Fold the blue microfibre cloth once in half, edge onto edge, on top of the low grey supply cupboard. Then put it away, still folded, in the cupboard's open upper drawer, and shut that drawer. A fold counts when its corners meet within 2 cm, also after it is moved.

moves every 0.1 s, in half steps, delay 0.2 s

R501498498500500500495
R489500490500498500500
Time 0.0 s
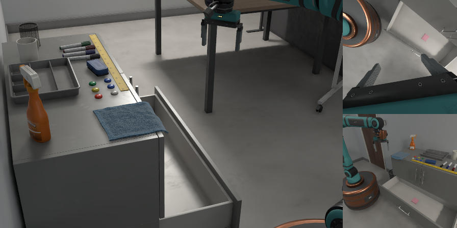C530 R545649618500600500410500543110

R469508479500492500489
R441516462500486500500
R416524451501480498491
R396528440501476498500
R389532435501474498491
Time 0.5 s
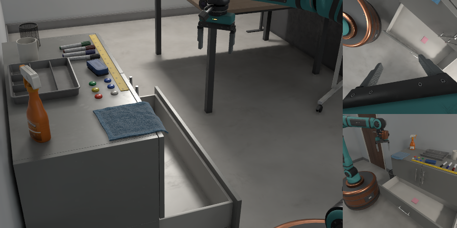C530 R536651613501600500407501537088

R388532433500474500500
R388532433500474500491
R386534432498474499500
R386534432498474499491
R387534435498474499500
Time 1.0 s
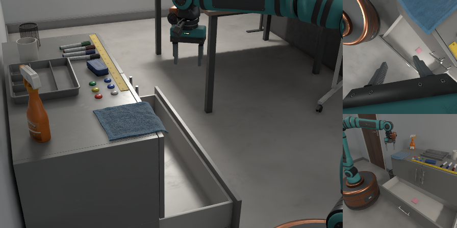C530 R514658601502600501402502520070

R387532435500474500491
R387532435500474500500
R386532432500474500491
R388532433500474500500
R387534435500474500491
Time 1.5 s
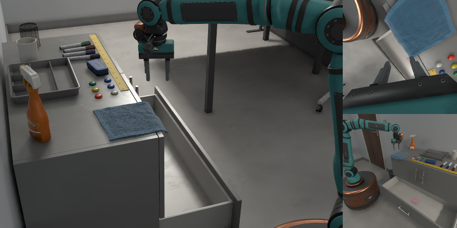C530 R489666587503600501400503500044

R387532435500474500500
R385532434498474499492
R388532433499474497500
R391532436499474497496
R405528445500478500500
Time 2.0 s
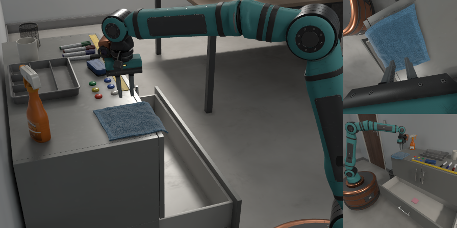C530 R462674572505600501403505478026

R426522457500482500500
R453512471499488502500
hold
hold
R501498498
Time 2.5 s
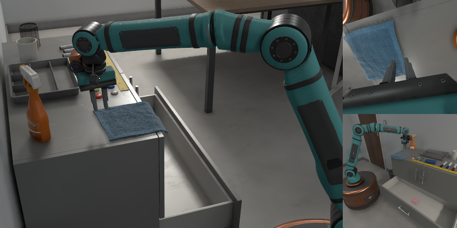C530 R446679563505600502406506466022

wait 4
R503496497
hold
hold
hold
R501500498
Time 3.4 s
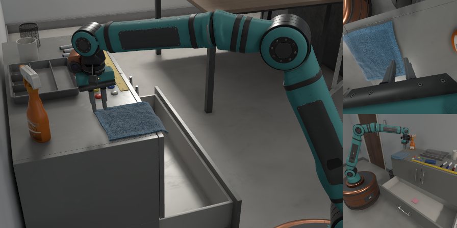C530 R446679563505600502406505466022

R503512499
R505530498
R505550498500498500500
R508560496
R508556496500496500500
R506544496
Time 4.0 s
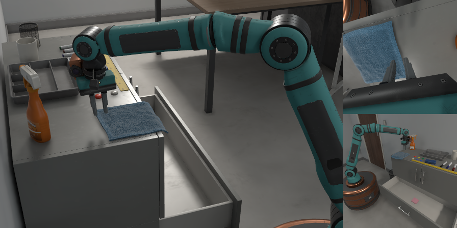C530 R447683563505600502406505466022

R503524497
R503510499
hold
hold
hold
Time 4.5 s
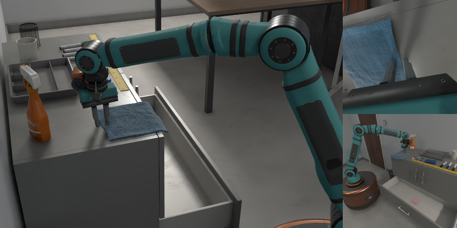C530 R448692562505600502407505464022

hold
R501500498
R501502498
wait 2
R503502499
R503502499500500500492
hold
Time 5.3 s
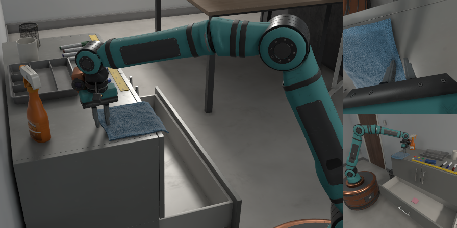C530 R448693562505600502407505464022

hold
hold
R501502498500500500493
R503502499500500500493
hold
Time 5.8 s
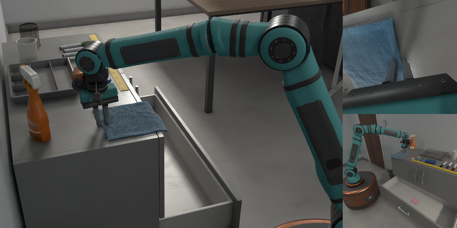C530 R448693562505600502407505464015

R504504501
hold
hold
R487502493
R471498487
R456498480
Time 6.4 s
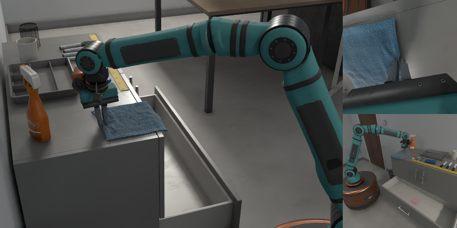C530 R448693562505600502407505464008

R450498478
R452498479
R457498483
R472498488
hold
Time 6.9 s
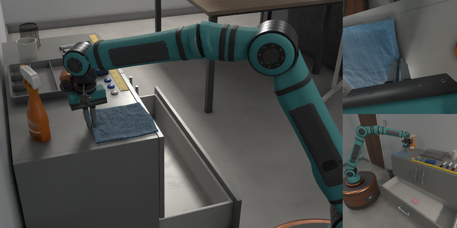C530 R439693559505600502407506464007

hold
hold
R510478501499500504500
R523458506497500508500
R544442513497500509495
R562444522497498509500
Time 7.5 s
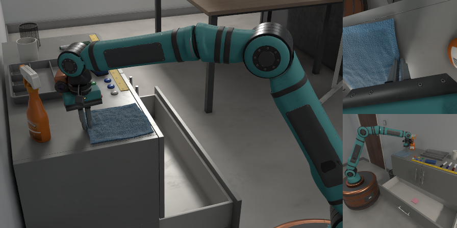C530 R436691558504600502407505464005

R575458527497498508500
R582472531497498508500
R587488531497500508500
R588496533497500509500
R588504533496498511500
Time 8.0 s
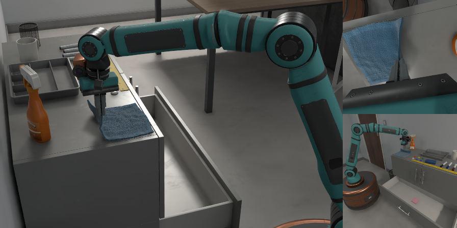C530 R451682563498600499407498463003

R586510533495498515500
R583520529493498521500
R579526528492500523500
R566528523492500523500
R553526519493500519500
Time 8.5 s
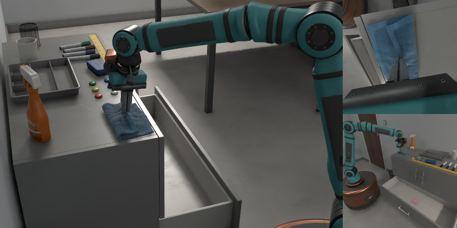C530 R469685571487599494409485462003

R530516511495500513500
hold
R504500499
hold
hold
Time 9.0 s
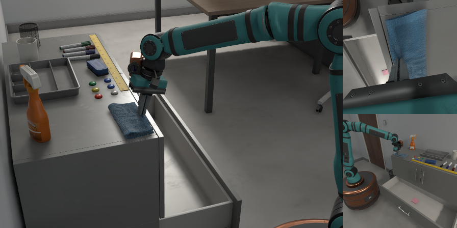C530 R478689574476597491411474463003

R510502497500498500500
R515506495498498499516
R515506495
hold
hold
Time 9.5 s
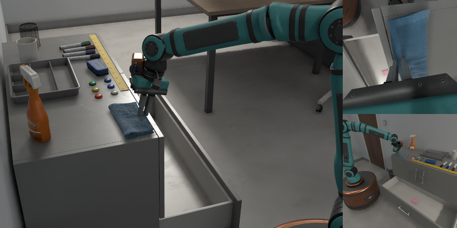C530 R480690574476597490411474463019

R503494499
R508474503501502496500
R513454507503506492500
R511446512502516488500
R503452516501528485500
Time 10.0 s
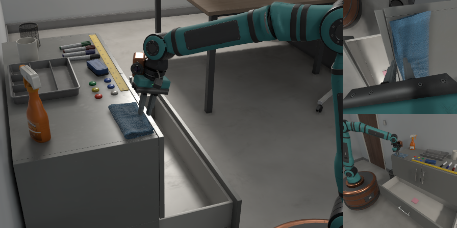C530 R481688574477597490410475463019

R493470519498538487500
R487484519496544488503
R483492517496546488500
R483494517496546488500
R483494517498544489500
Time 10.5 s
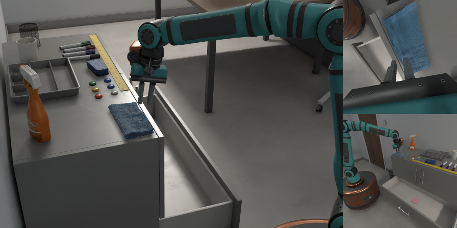C530 R480681578485599493402484486022

R483494517497544490500
R484494516497544490500
R484494516495546490500
R484496516496546488503
R483494517496546488500
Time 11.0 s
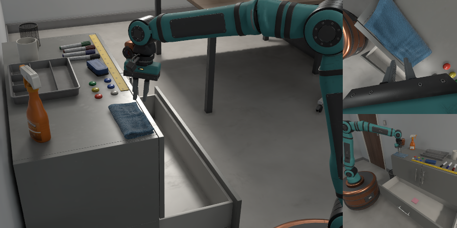C530 R476680583491599494403493524022

R483496517497544490500
R483496517497544490500
R486494516495544490500
R484494516496546488500
R484496516496546488500
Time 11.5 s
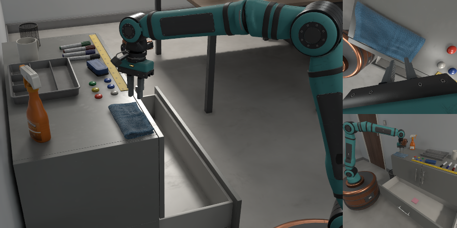C530 R472680587497600493417502556025

R484494516498546489503
R484494516495544490500
R484494516495544490500
R484494516495544490500
R485496514497542490500
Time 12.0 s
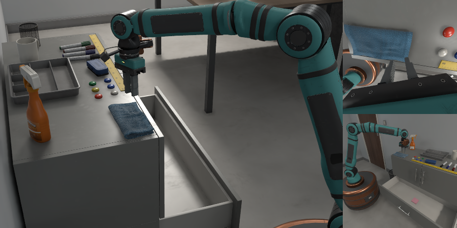C530 R468679591503599489441510580028

R488494511498534493500
R491496507498526493500
R494496504
hold
hold
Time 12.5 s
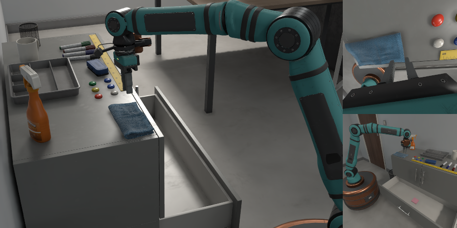C530 R466679594506599486463515592028

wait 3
R499498496
hold
hold
R501496496
hold
